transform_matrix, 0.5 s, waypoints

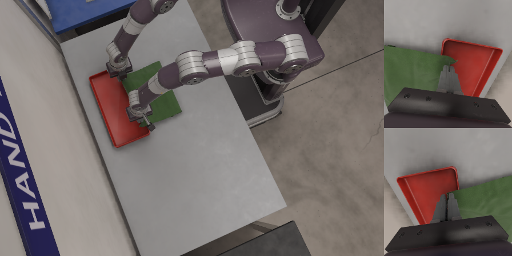R 608 -109 55, 15 0 -99, -99 1 -15, 8. L 600 93 55, 15 0 -99, 99 -1 15, 2. Base. Camera 524 512 1462, -7 -21 -98, -92 39 -1
right matrix: -0.008 -0.988 0.154 0.608 -1.000 0.008 -0.001 -0.109 0.000 -0.154 -0.988 0.055; gripper: 0.008
left matrix: 0.007 0.989 0.148 0.600 1.000 -0.007 0.001 0.093 0.002 0.148 -0.989 0.055; gripper: 0.002
base: 0.000 0.000 0.000

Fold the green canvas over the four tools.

right matrix: -0.007 -0.984 0.180 0.614 -1.000 0.007 -0.001 -0.109 0.000 -0.180 -0.984 0.053; gripper: 0.007
left matrix: 0.008 0.985 0.173 0.604 1.000 -0.007 -0.002 0.093 0.000 0.173 -0.985 0.053; gripper: 0.000
